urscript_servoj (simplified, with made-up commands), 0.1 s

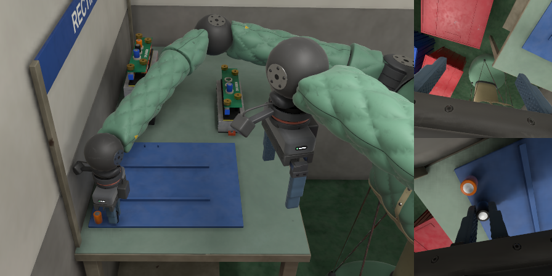R joints 103 24 -110 79 -76 78 -109, 911 -73 32, 0 0 -100, -33 -94 0, 18. L joints 134 50 -104 115 -57 97 -117, 607 210 368, 0 0 -100, 0 -100 0, 110. Torso joints 516. Base. Camera 853 729 876, -17 -77 -61, -98 21 2
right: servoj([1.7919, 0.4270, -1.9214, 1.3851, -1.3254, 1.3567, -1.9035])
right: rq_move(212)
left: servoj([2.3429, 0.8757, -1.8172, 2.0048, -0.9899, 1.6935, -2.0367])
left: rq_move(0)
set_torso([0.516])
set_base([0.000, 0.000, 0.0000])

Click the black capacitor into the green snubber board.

right: servoj([1.7972, 0.4327, -1.9197, 1.3931, -1.3242, 1.3605, -1.9015])
right: rq_move(254)
set_base([0.000, 0.000, -0.0003])
